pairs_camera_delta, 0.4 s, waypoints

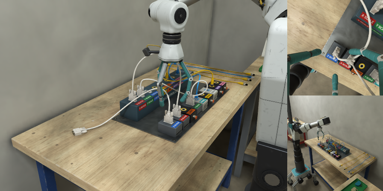R 90 12 922, 0 91 41, 55 -34 76, 80, tips 0 -46 200, 40 23 199, -40 23 199. Base. Camera 532, 0 -91 -41

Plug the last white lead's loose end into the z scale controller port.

position x=+6 y=-41 z=-21 rotation rx=-0.6 ry=-25.5 rz=-11.4 grip=+1 thumb thumb_x=+0 thumb_y=-1 thumb_z=+0 index index_x=+0 index_y=+0 index_z=+0 middle middle_x=+0 middle_y=+0 middle_z=+0 | base forward=+0 left=+0 turn_left=+0.0
